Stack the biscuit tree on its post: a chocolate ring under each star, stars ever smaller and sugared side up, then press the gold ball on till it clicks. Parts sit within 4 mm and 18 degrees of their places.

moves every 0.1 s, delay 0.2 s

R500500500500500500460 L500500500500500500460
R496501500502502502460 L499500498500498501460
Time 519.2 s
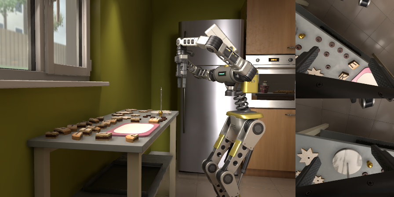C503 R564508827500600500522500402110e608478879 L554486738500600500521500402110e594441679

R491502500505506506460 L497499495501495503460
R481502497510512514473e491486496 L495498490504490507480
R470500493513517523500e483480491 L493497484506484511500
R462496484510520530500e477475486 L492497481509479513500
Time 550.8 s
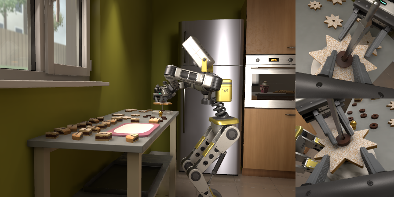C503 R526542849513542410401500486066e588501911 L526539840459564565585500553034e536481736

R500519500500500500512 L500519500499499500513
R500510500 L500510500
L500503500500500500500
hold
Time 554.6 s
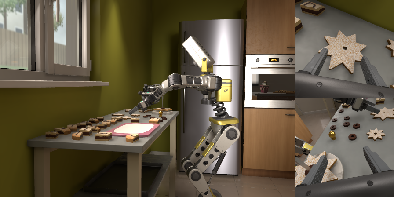C503 R501538836513542410401500486078e563503901 L463555755416553495495500600072e539497697

L499509500
L500503500500500500497
hold
L500501499500500500497
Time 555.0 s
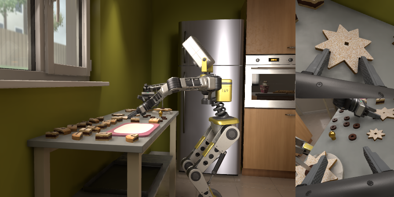C503 R501538836513542410401500486078e563503901 L462561756415553495495500600064e538503699

hold
L500501499500500499497
hold
hold
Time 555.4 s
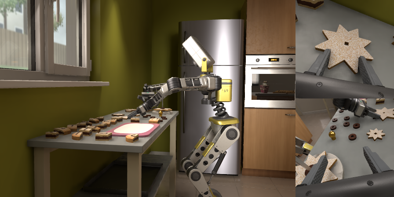C503 R501538837513542410401500486078e563503901 L462561756415553496495500600061e538503699

R500492498500503500500 L500492500500500500497
R501482496501507500500 L501481500e500486497
R502467492502512500500e509495505 L504464499500502500500e504475492
R502456488502516500500e524487512 L508453497500503500500e509469484
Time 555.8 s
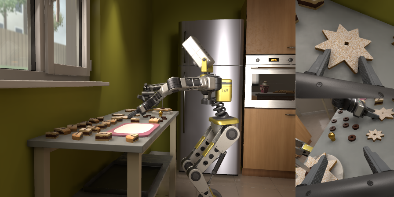C503 R500536836510542410401500489078e564502902 L462559755415553496495500600061e538502699

R503450487502519500500 L515449493500506500500e515469475
R503447487502519500500 L522451490500509500500e522472467
R502448486502519500500 L527455487500512501500e529474462
R501448486502519500500 L531458486500514500500e535477461
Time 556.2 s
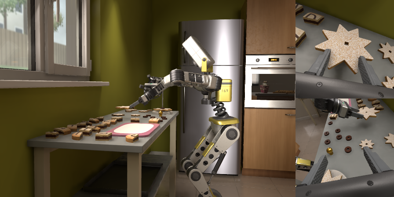C503 R501517831488546412401500513078e573497906 L467539753415553501502500600061e542490692

R502447487502519499500 L533459485500514500500e539481462
R502448487502519498500 L534459485500514500500e543484464
R502448486502519498500 L534460484500515500500e546487467
R502448486502519499500 L534460484500515500500e548492470
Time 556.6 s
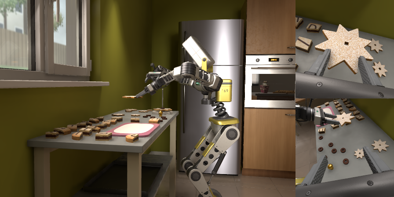C503 R502494825465549420408499540078e578492908 L481521747417553518521500598061e556480676

R502449487501519499500 L534460484500515500500e547498474
R502453488501518498500 L534460484500515500500e545504478
R501463491501514498500 L533460485500514500500e541508481
R500476494500509499500 L531462486500514500500e534510486
